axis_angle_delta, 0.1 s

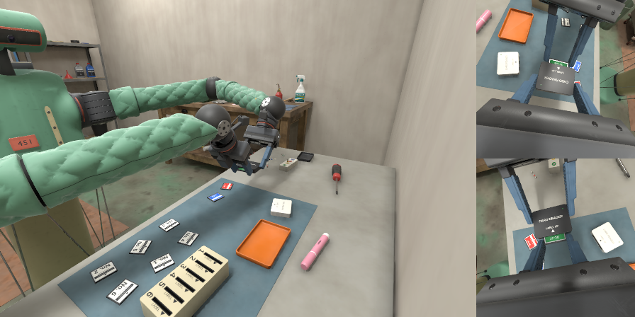R 784 281 98, 2 58 -81, 100 1 3, 42. L 784 343 100, -1 -69 -72, -100 1 1, 69. Camera 1121 -255 393, -51 78 -38, 84 54 -1

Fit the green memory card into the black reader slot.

right position: 0.1 -0.1 0.0; rotation: -0.94 0.33 -0.09 0.1; gripper: 5.6
left position: 0.0 0.2 0.0; rotation: 0.84 -0.31 -0.44 0.2; gripper: 5.9
